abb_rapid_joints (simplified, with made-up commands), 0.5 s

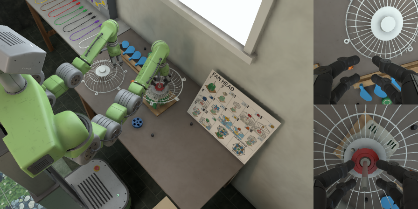R joints -20 48 20 38 130 134 18, 644 11 153, 0 0 -100, -68 73 0, 35, tips 19 -26 147, 18 26 147, -18 26 146, -18 -26 147. L joints 10 1 76 36 60 -148 -59, 546 279 159, 0 0 -100, 33 94 0, 20, tips 19 18 147, 18 -18 146, -18 -18 147, -18 18 147. Torso joints 733. Base. Camera 35 -659 1350, 35 40 -84, 75 -66 0
T_ROB_R: MoveAbsJ [-20.3,47.9,20.3,37.7,130.2,134.0,17.8], v10, fine, tool0;
T_ROB_R: g_MoveTo 35.3;
T_ROB_R: Set_thumb [18.8,-25.8,146.6];
T_ROB_R: Set_index [18.4,25.5,146.6];
T_ROB_R: Set_middle [-18.4,26.0,146.1];
T_ROB_R: Set_ring [-18.4,-25.7,146.8];
T_ROB_L: MoveAbsJ [10.0,0.7,75.9,36.2,60.3,-148.1,-59.0], v10, fine, tool0;
T_ROB_L: g_MoveTo 20.1;
T_ROB_L: Set_thumb [18.7,17.8,147.0];
T_ROB_L: Set_index [18.4,-18.3,146.1];
T_ROB_L: Set_middle [-18.4,-17.8,146.9];
T_ROB_L: Set_ring [-18.4,18.1,146.7];
Set_torso [733.1];
Set_base [0.0,0.0,0.0];

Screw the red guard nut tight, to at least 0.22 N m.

T_ROB_R: MoveAbsJ [-21.3,40.1,34.0,31.5,130.7,133.6,-43.8], v150, fine, tool0;
T_ROB_R: g_MoveTo 35.7;
T_ROB_R: Set_thumb [18.9,-25.4,146.5];
T_ROB_R: Set_index [18.4,25.7,146.5];
T_ROB_R: Set_middle [-18.4,26.1,146.1];
T_ROB_R: Set_ring [-18.4,-25.8,146.7];
T_ROB_L: g_MoveTo 20.2;
T_ROB_L: Set_index [18.4,-18.4,146.1];
T_ROB_L: Set_middle [-18.4,-17.7,146.9];
T_ROB_L: Set_ring [-18.4,18.2,145.9];
